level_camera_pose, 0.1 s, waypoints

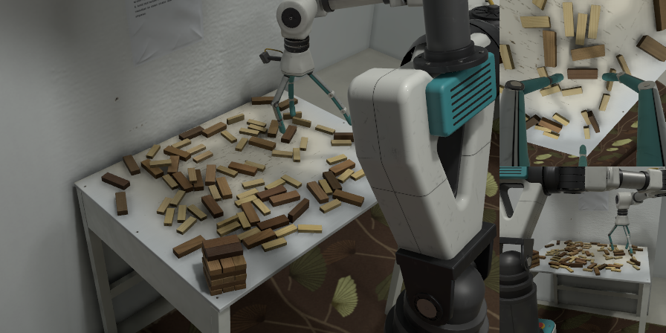R 129 833 1348, 6 100 -2, 77 -3 64, 145, tips 0 -49 200, 43 24 200, -119 69 177. Base. Camera 881, 1 59 81, 100 -1 0
R532708587506600498577497564145t500500500i500500500m500500500 B500500500

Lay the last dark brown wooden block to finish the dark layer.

R532714587506600498577497564145m501499501
